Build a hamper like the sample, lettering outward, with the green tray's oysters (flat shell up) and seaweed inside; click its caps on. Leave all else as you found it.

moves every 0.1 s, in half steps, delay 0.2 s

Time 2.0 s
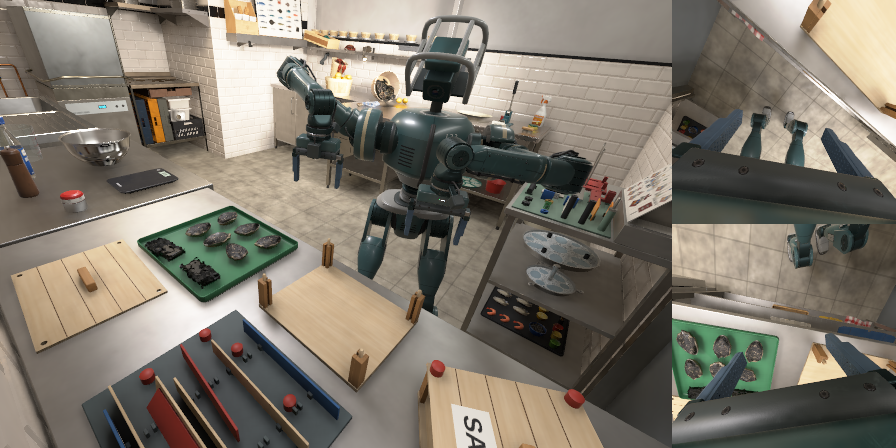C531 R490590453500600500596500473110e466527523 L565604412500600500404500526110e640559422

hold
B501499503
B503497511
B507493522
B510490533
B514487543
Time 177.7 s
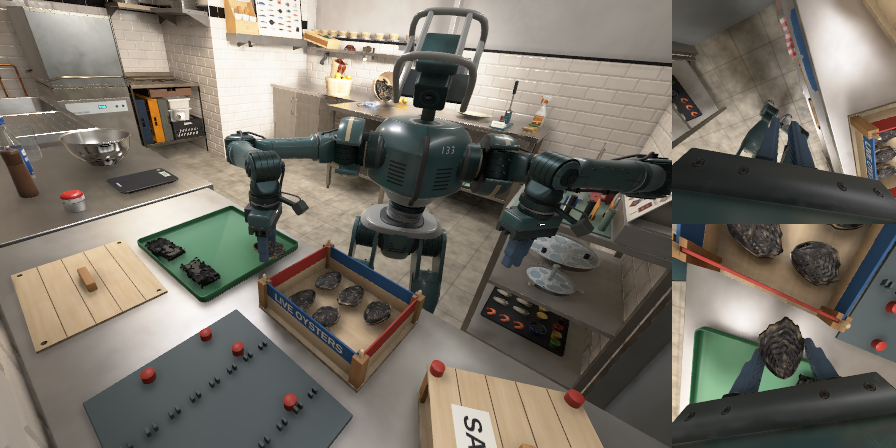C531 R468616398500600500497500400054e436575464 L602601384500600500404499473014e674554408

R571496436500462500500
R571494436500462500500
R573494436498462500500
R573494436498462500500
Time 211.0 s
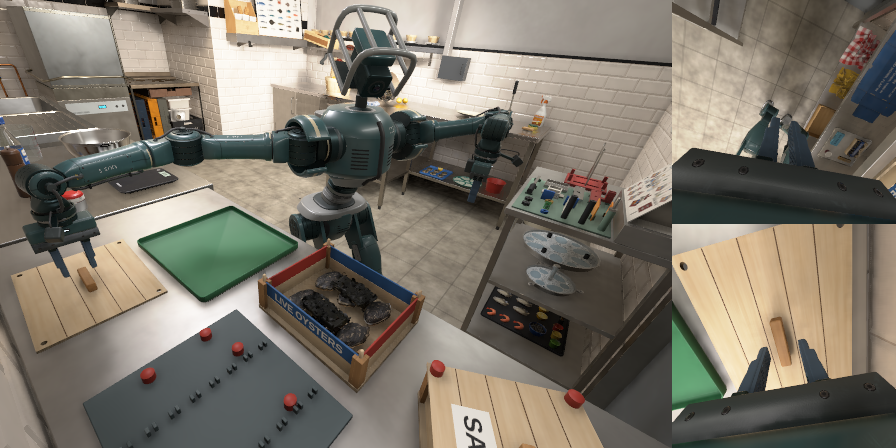C531 R359629391500600500433500426040e403570452 L613601466500600499450499413014e648553533

R502536502
R500530500
R500518498
R500506500
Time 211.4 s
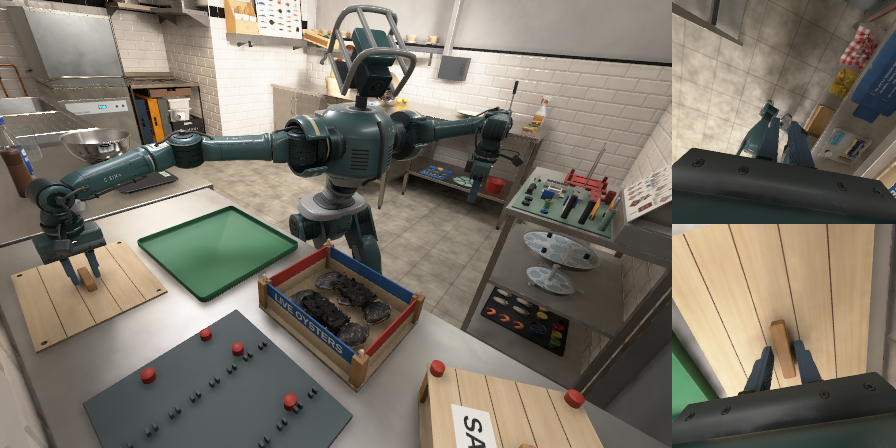C531 R359637392500600500433500426030e403572452 L613601466500600499450499413014e648553533

hold
R500498500500500500470
hold
R500500500
hold
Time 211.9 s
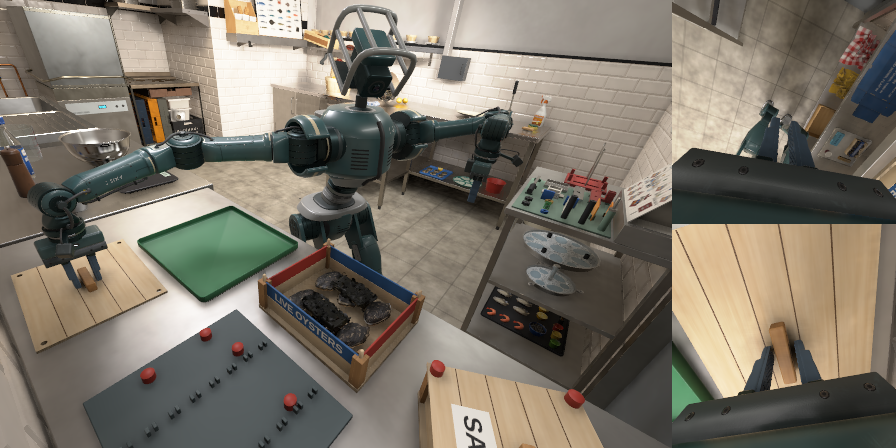C531 R359637392500600500433500426026e403572452 L613601466500600499450499413014e648553533

hold
hold
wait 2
R500482500
R500462500
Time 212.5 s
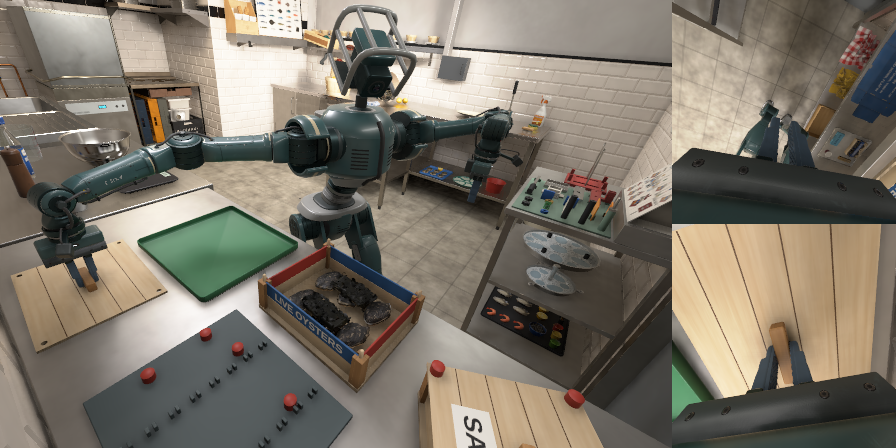C531 R359637392500600500433500426018e403572452 L613601466500600499450499413014e648553533

R502442500
R506428499
R516422498e497482510
R526424500e496484516
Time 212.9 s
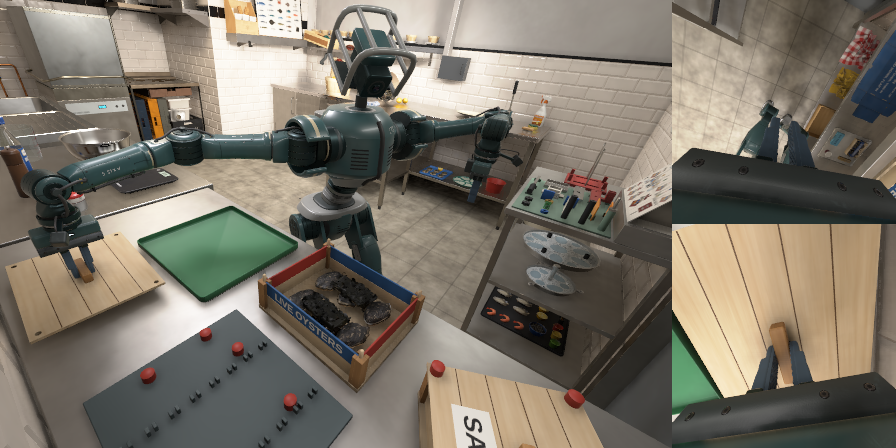C531 R360626392500600500433500426018e403569453 L613601466500600499450499413014e648553533

R541432498e495484519
R555440496
R578452494
R596464494
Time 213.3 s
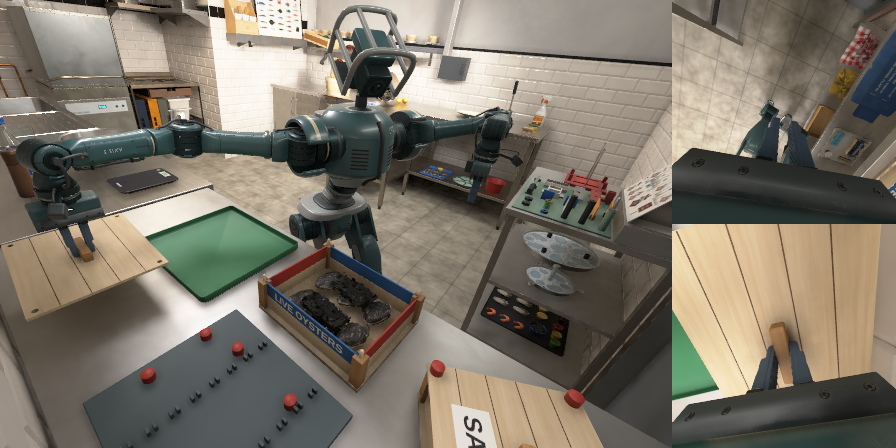C531 R368612391500600500433500426018e402565457 L613601466500600499450499413014e648553533

R606478494
R610492493e498502514
R613498491e499506504
R613500491e501506496
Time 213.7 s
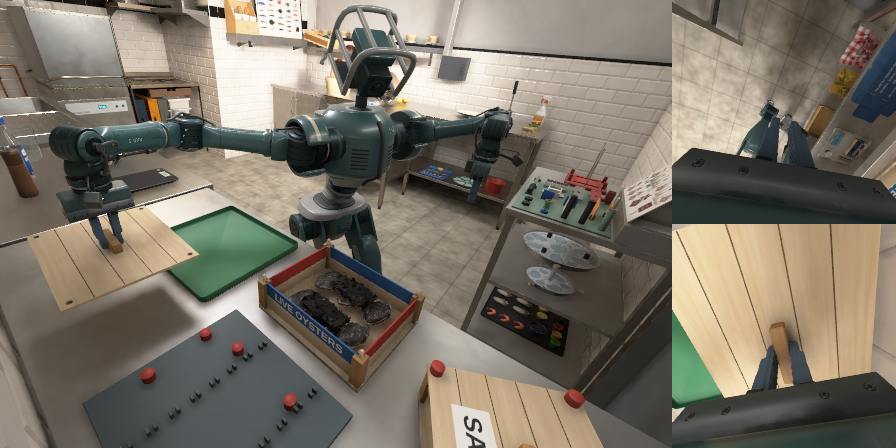C531 R389607389499600500433499426018e401564462 L613601466500600499450499413014e648553533

R612500493e502504488
R612500493e503506478
R613500491e505508470
R613500491
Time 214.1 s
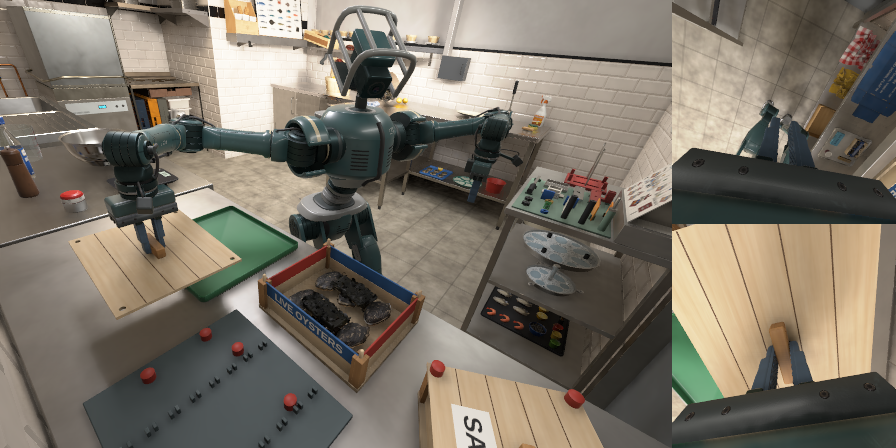C531 R412607387499600500433500426018e402565460 L613601466500600499450499413014e648553533

R611500491
R610500493
R610498493
R610498493
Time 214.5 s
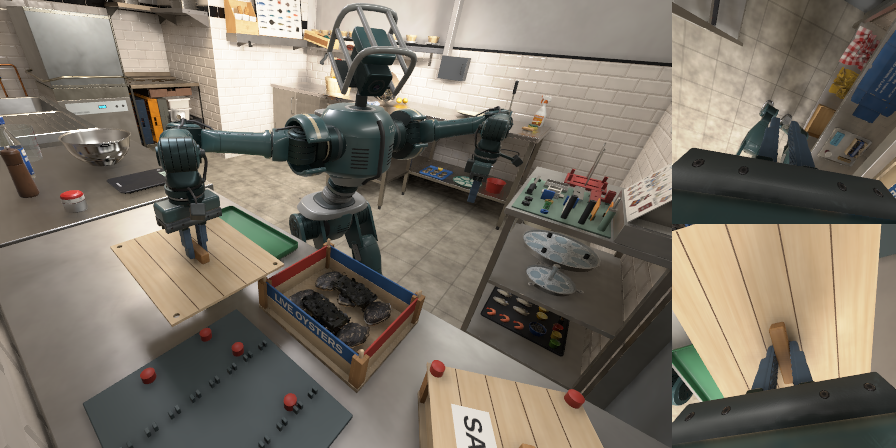C531 R436607384499600500433499426018e404566451 L613601466500600499450499413014e648553533

R610500493e531516430
R610500493
R608498492500500498500
R608498492
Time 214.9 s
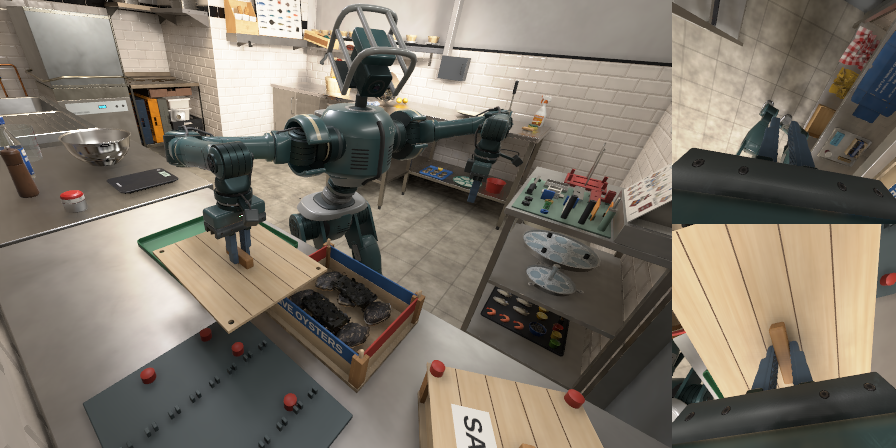C531 R459607382499600500433499426018e410568436 L613601466500600499450500413014e648553533

R608500492
R611498491
R611498491
R608498492
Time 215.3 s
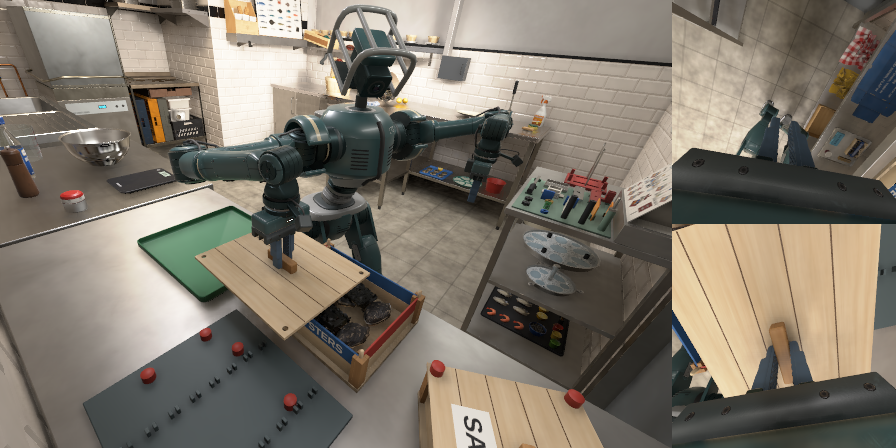C531 R483607380500600500433500426018e422571420 L613601466500600499450499413014e648553533

R604498492
R594500492
R565510496e553502470
R535518497e524500488
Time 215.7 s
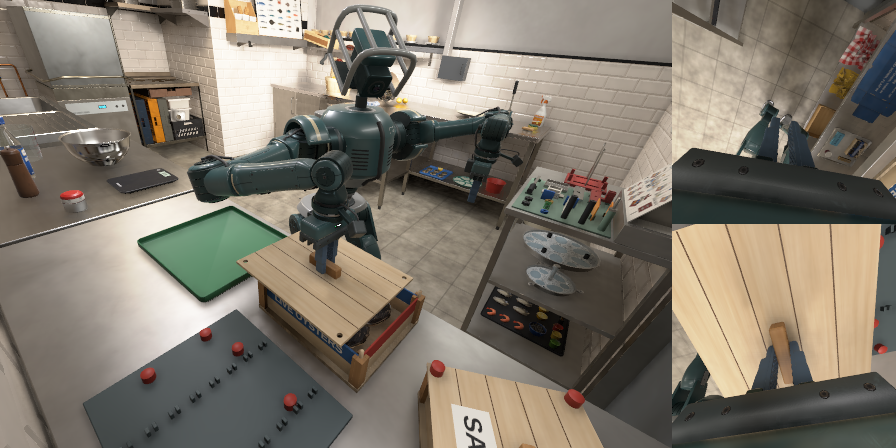C531 R505607378500600500433500426018e439574407 L613601466500600499450499413014e648553533

R512514498
hold
hold
hold
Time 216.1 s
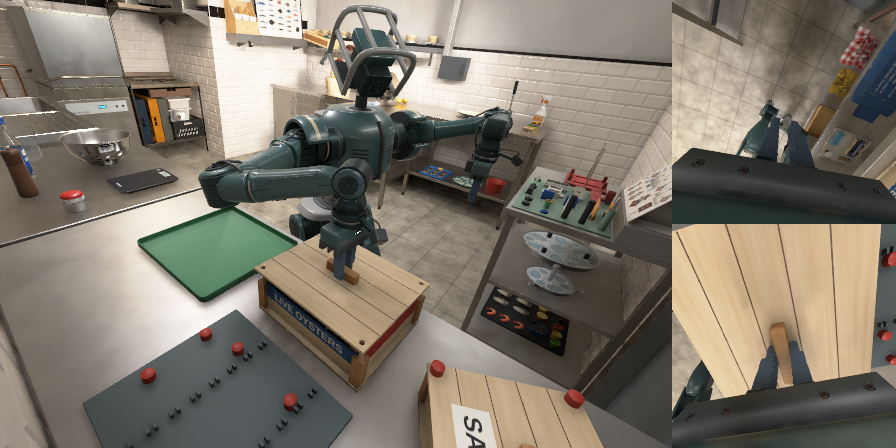C531 R509610377500600500433500426018e442574405 L613601466500600499450499413014e648553533

hold
R500504500
R502512498
R502516498
R502516498
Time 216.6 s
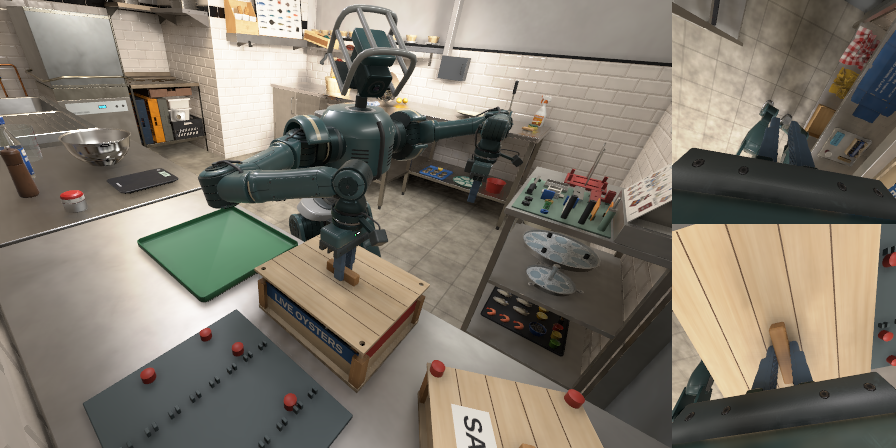C531 R510611377500600500433500426018e442575405 L613601466500600499450499413014e648553533

R500516500
R500516500
R500516500
R500516500
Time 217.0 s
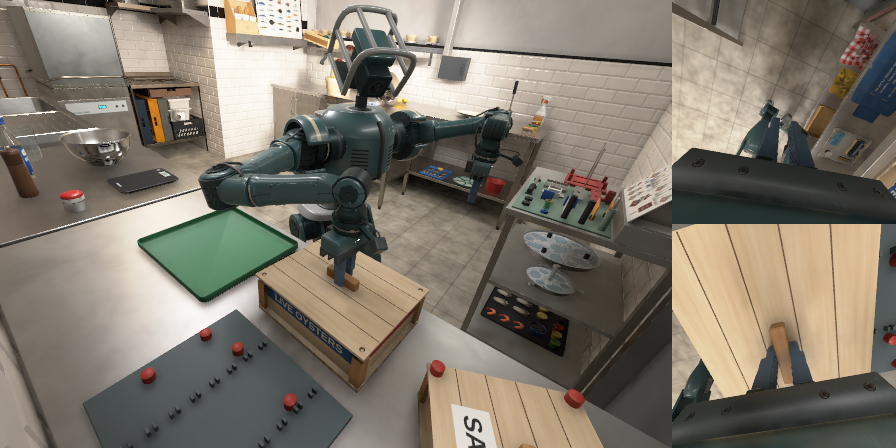C531 R510615377500600500433500426018e442576405 L613601466500600499450499413014e648553533

R500510502
hold
R500500500
hold
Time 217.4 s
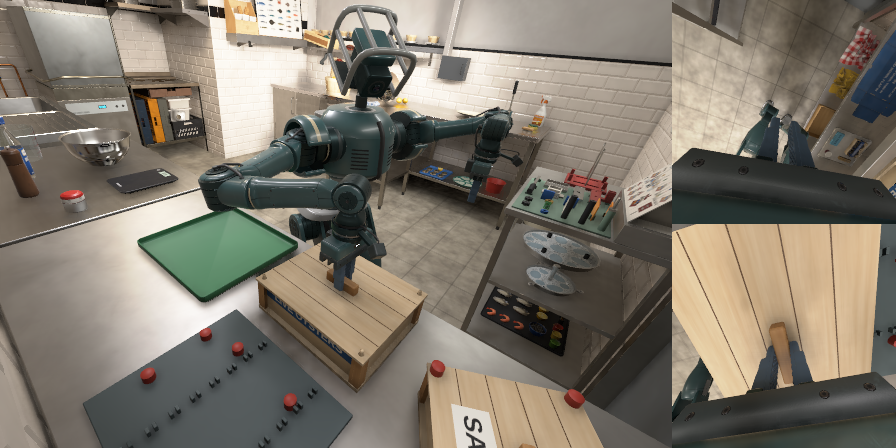C531 R510617377500600500433500426018e442577405 L613601466500600499450499413014e648553533

R500502500500500498519
hold
hold
R500500500500500500500
hold
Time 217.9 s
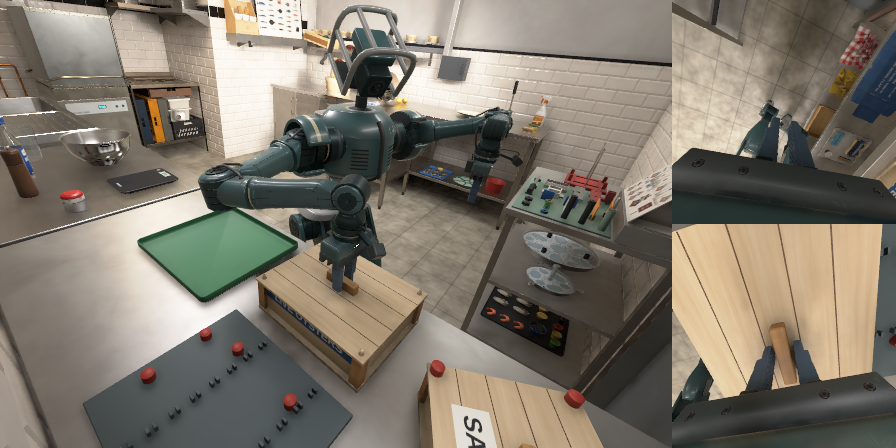C531 R510617377500600500433500426036e442577405 L613601466500600499450499413014e648553533

hold
R500482500
R498462498
R496440489
R491434476
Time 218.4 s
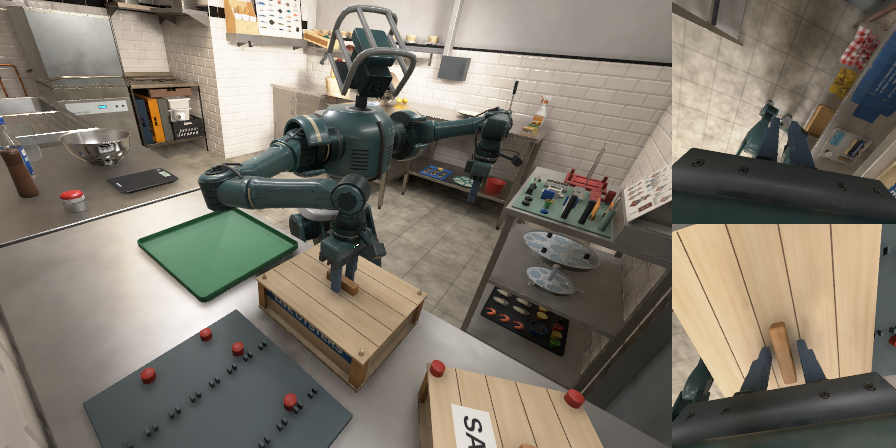C531 R510615377500600500433500426037e442576405 L613601466500600499450499413014e648553533

R480454444
R467482414500500500503
R459498397
R460502395
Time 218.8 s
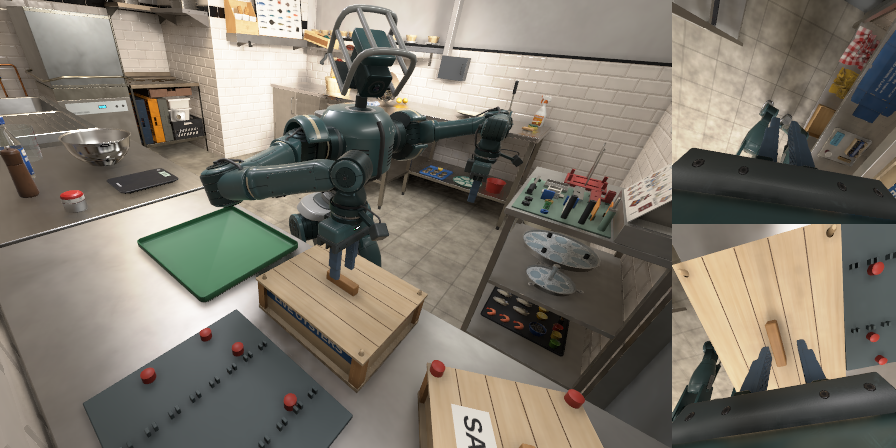C531 R506604369500600500433501426037e445573404 L613601466500600499450499413014e648553533

R460502395
R460504395498500502500
R461514395
R463528399498500502503
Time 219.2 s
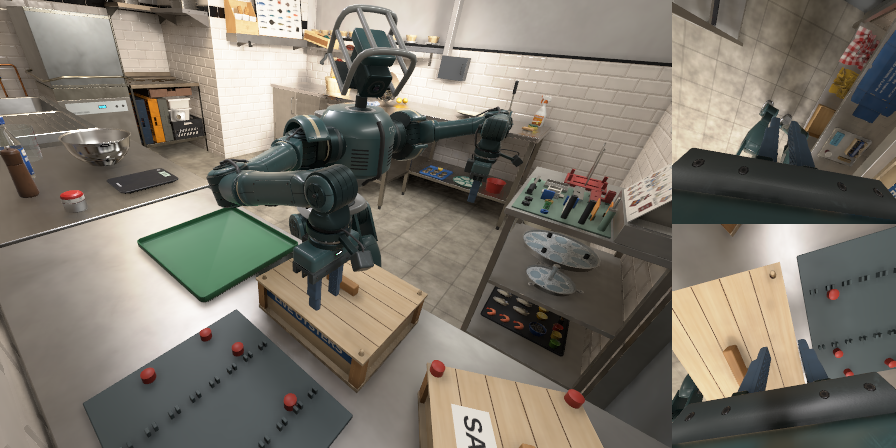C531 R497604347501600501433501426040e452571401 L613601466500600499450499413014e648553533

R468546416
R474564433
R483578453
R488582470
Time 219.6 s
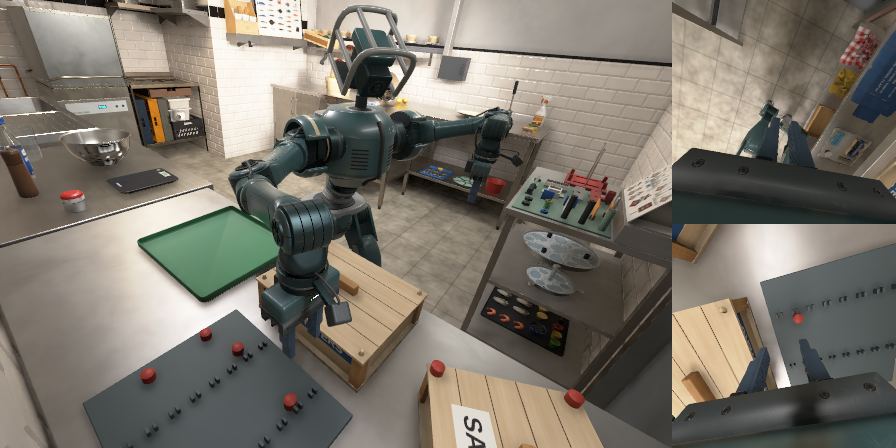C531 R490611329501600501433501426043e466570397 L613601466500600499450499413014e648553533

R494570485
R497548493
R500524498
hold
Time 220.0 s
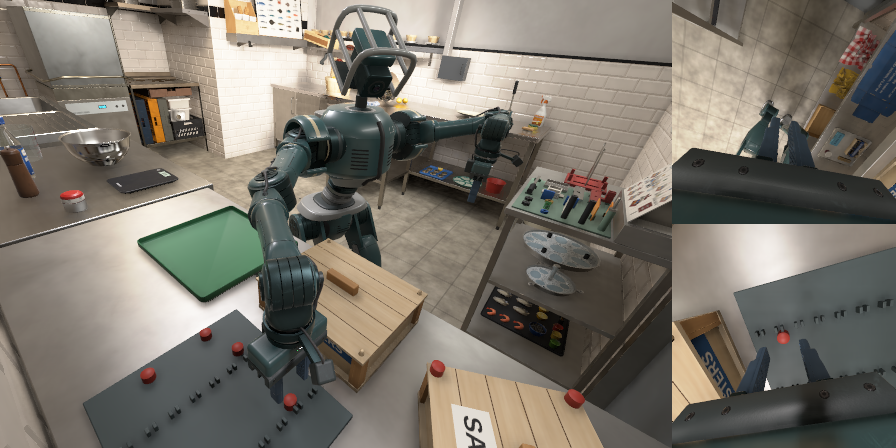C531 R487626324500600501433501426043e471575397 L613601466500600499450499413014e648553533

hold
hold
hold
R502512502500500500494
R501524506500498500490
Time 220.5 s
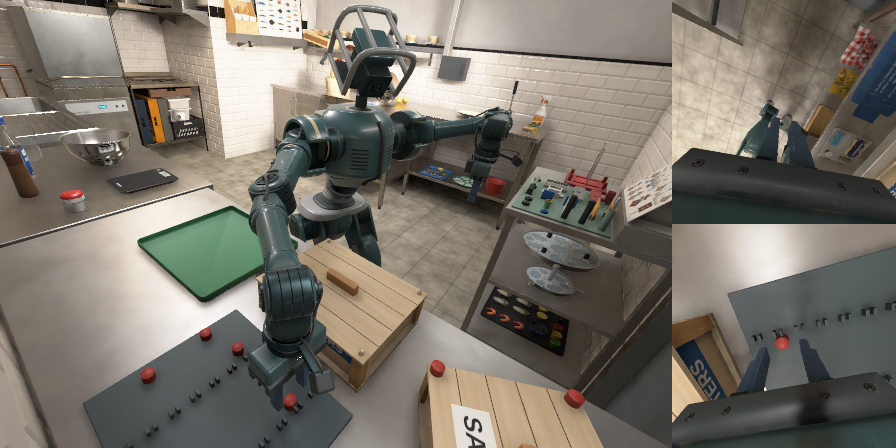C531 R487628324500600500433500426043e471575397 L613601466500600499450499413014e648553533

R499532506
R497534504
R500532502
R500526502
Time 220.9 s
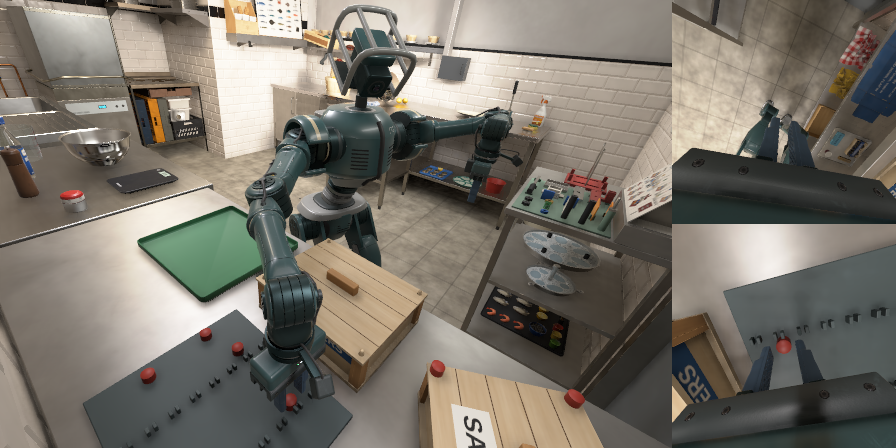C531 R487634325500600500433500425033e468579397 L613601466500600499450499413014e648553533

R500514500
R500504500
hold
R500500500500500500468
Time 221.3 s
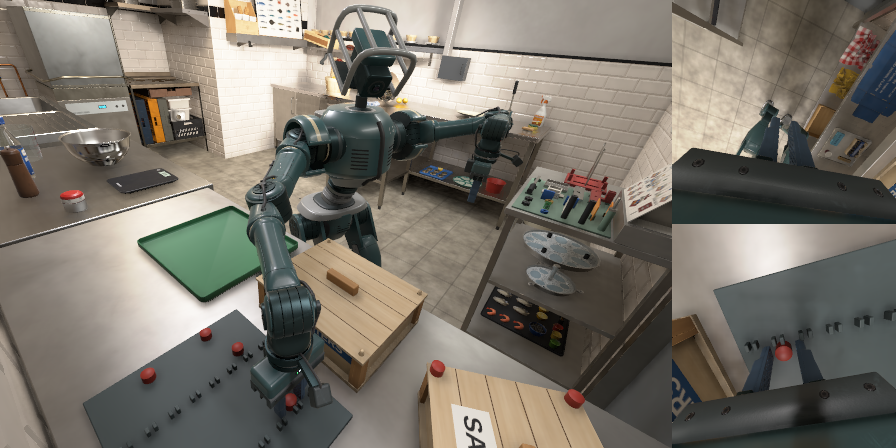C531 R487638325500600500433500425033e469580397 L613601466500600499450499413014e648553533

hold
hold
hold
hold
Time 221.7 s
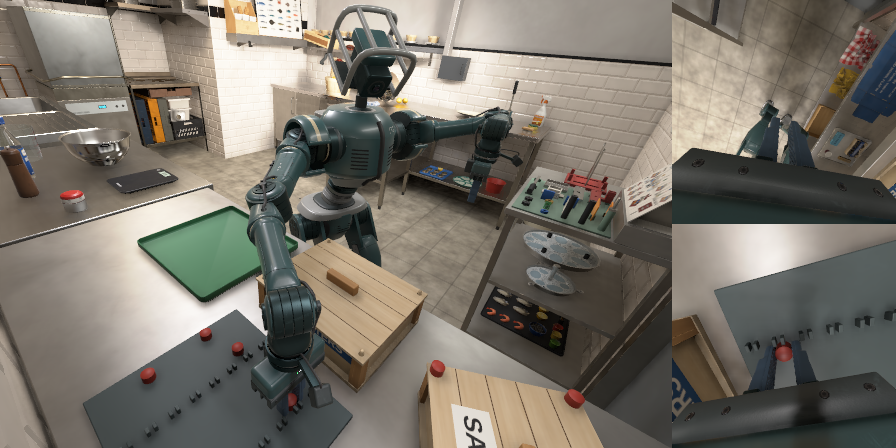C531 R487638325500600500433500425021e469580397 L613601466500600499450499413014e648553533

hold
R500486500
R502470500
R517452507
R538442516
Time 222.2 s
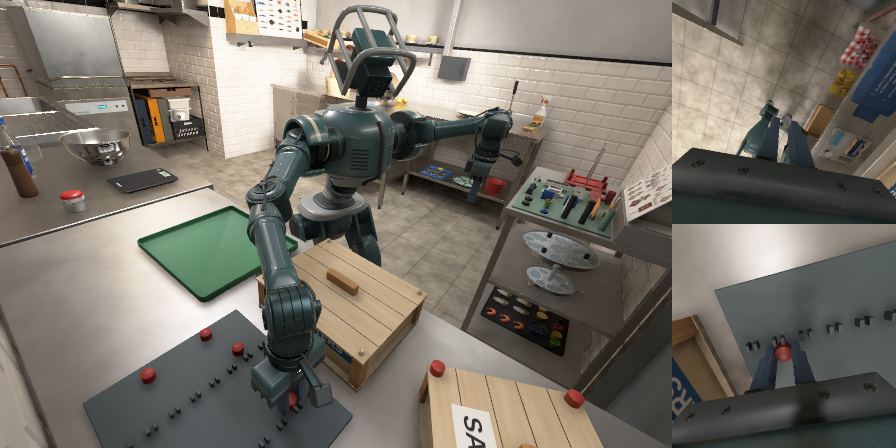C531 R487636325500600500433500425021e468579397 L613601466500600499450499413014e648553533

R557438523
R567438526
R572440529
R572442529
